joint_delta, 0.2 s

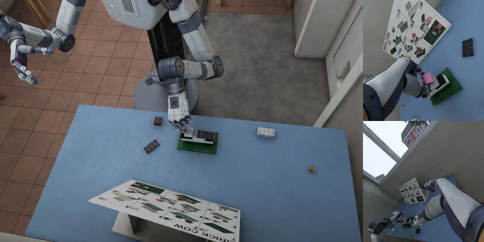R joints 36 18 -8 112 75 -72 60, 539 -48 341, -19 96 -19, 98 19 -3, 96, tips 15 -12 123, 21 106 124, 4 106 125, -13 107 122, -28 104 102. L joints 4 29 15 131 5 -103 4, 435 441 121, -5 35 -93, -96 -29 -6, 15, tips 15 -26 124, 15 -67 125, 7 -45 63, -10 -43 56, -22 -42 51. Torso joints 615. Base. Camera 838 742 1002, -40 -31 -86, -48 87 -9

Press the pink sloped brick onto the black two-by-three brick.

L505488469499469496520486t501482495i503518495m500500500r500500500l501501501 B500500500
